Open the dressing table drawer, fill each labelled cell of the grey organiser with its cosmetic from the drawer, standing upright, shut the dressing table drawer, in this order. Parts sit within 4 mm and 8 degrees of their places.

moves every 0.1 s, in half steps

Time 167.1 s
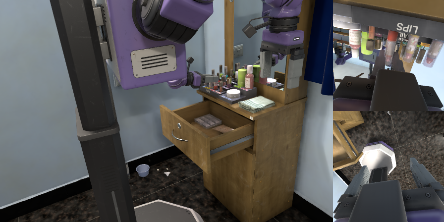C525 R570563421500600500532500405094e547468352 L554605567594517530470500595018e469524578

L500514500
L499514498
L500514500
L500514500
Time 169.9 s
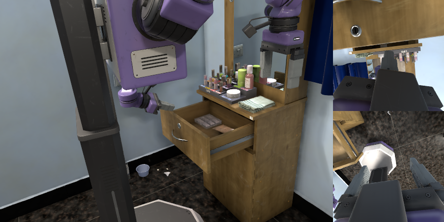C525 R570563421500600500532500405094e547468352 L496625528581547535478470593000e464542572

L449592447517502537500e526582452
L480586470513502527500e527560461
L505570490508500519500
L526542507
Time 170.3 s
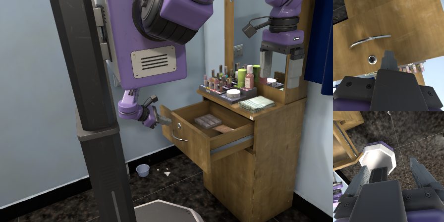C525 R570563421500600500532500405094e547468352 L493640523573557538484460590000e469555565

L533520514502500506500
L543504522
L555500529
L577500541
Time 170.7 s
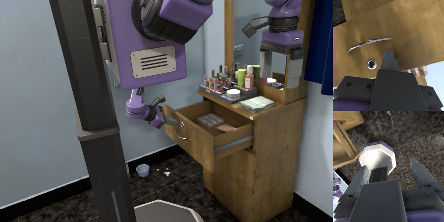C525 R570563421500600500532500405094e547468352 L500641526572558538485459590000e473553565

L595498550
L609498558
L613498560e518460520
L614498562
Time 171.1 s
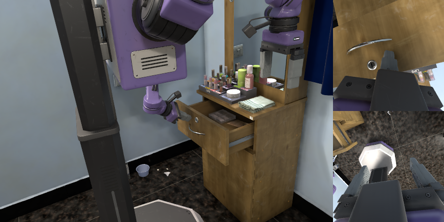C525 R570563421500600500532500405094e547468352 L518642536572559538486459590000e477546569

L614496562
L613496560
L610496559
L595496550
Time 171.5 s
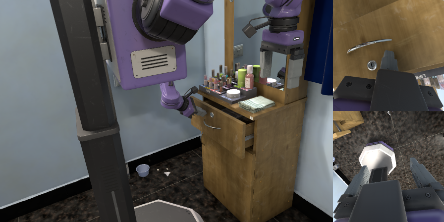C525 R570563421500600500532500405094e547468352 L537642546572559538486459590000e481541570

L578494542
L555494529
L540496522
L530496516
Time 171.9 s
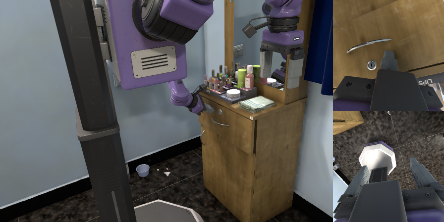C525 R570563421500600500532500405094e547468352 L546641550572558538485459590000e484539570

L527496516
L524496515
L522496512
L518498510
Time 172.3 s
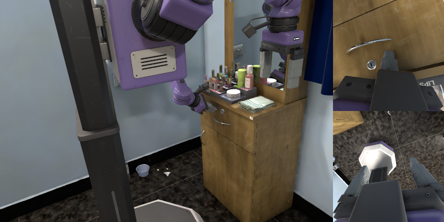C525 R570563421500600500532500405094e547468352 L548641552572559538485459590000e485539570

hold
hold
L496494501
L473490491501500497540e478500507
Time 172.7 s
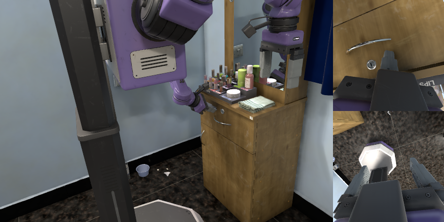C525 R570563421500600500532500405094e547468352 L548641552572558538485459590000e485539570

L439478487501500497540
L407470489502500499540
L396460506502500499537
L400454522
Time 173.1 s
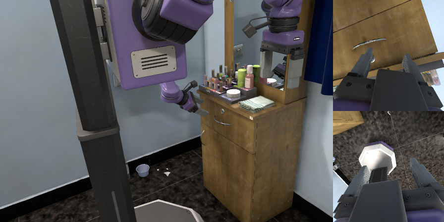C525 R570563421500600500532500405094e547468352 L533635551572558538485459590070e477536574

L406452532
L412452533
L425458527
L444468520
